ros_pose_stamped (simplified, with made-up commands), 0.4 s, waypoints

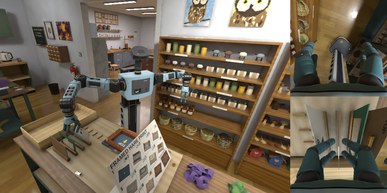R 216 -614 143, 0 0 -100, 43 -90 0, 15, tips 19 -15 131, 19 15 131, -19 15 131, -19 -15 131. L 318 368 216, 0 0 -100, 67 -74 0, 112, tips 19 66 131, 19 -66 131, -19 -66 131, -19 66 131. Base. Camera 1117 -620 787, -75 50 -42, 54 84 4
right_pose: {position: {x: 0.2165, y: -0.6142, z: 0.1426}, orientation: {x: 0.975, y: 0.221, z: 0.002, w: 0.001}}
right_gripper: {position: 0.0147}
right_thumb: {thumb_x: 0.0186, thumb_y: -0.0154, thumb_z: 0.1310}
right_index: {index_x: 0.0186, index_y: 0.0154, index_z: 0.1313}
right_middle: {middle_x: -0.0186, middle_y: 0.0153, middle_z: 0.1312}
right_ring: {ring_x: -0.0186, ring_y: -0.0155, ring_z: 0.1311}
left_pose: {position: {x: 0.3178, y: 0.3681, z: 0.2159}, orientation: {x: 0.933, y: 0.359, z: -0.001, w: 0.001}}
left_gripper: {position: 0.1117}
left_thumb: {thumb_x: 0.0186, thumb_y: 0.0661, thumb_z: 0.1310}
left_index: {index_x: 0.0186, index_y: -0.0661, index_z: 0.1310}
left_middle: {middle_x: -0.0186, middle_y: -0.0661, middle_z: 0.1310}
left_ring: {ring_x: -0.0186, ring_y: 0.0661, ring_z: 0.1310}
base: {forward: 0.0000, left: 0.0000, turn_left: 0.000}

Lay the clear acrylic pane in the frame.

right_pose: {position: {x: 0.2165, y: -0.6141, z: 0.1340}, orientation: {x: 0.974, y: 0.226, z: -0.003, w: 0.001}}
right_gripper: {position: 0.0146}
right_thumb: {thumb_x: 0.0181, thumb_y: -0.0158, thumb_z: 0.1317}
right_index: {index_x: 0.0186, index_y: 0.0153, index_z: 0.1314}
right_middle: {middle_x: -0.0186, middle_y: 0.0152, middle_z: 0.1314}
right_ring: {ring_x: -0.0186, ring_y: -0.0160, ring_z: 0.1312}
left_pose: {position: {x: 0.3177, y: 0.3689, z: 0.2155}, orientation: {x: 0.933, y: 0.359, z: -0.001, w: 0.001}}
base: {forward: 0.0002, left: 0.0002, turn_left: 0.000}
